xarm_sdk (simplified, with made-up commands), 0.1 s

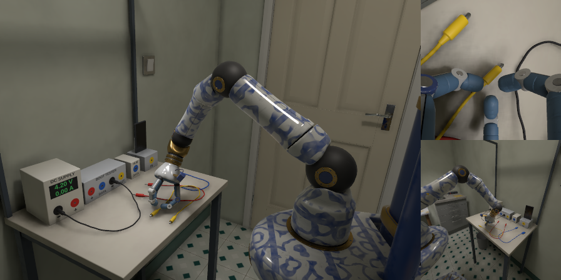R 529 -175 22, 23 52 -82, 96 2 28, 20, tips 0 -18 133, 16 9 133, -16 9 132. Base. Camera 288 668 564, 8 -94 -33, -99 -11 5
arm.set_servo_cartesian([529.5, -174.6, 22.4, 161.3, -29.5, 100.7])
arm.set_gripper_position(120)
arm.move_thumb(0.0, -18.0, 132.8)
arm.move_index(15.7, 9.1, 132.5)
arm.move_middle(-15.5, 9.1, 132.3)
base.move(0.0, 0.0, 0.0)

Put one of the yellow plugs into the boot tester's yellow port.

arm.set_servo_cartesian([528.7, -170.9, 9.1, 161.2, -29.4, 101.2])
arm.set_gripper_position(123)
arm.move_thumb(0.0, -18.1, 132.0)
arm.move_index(16.0, 9.2, 132.7)
arm.move_middle(-15.4, 9.1, 132.4)
base.move(-0.1, 0.1, 0.0)
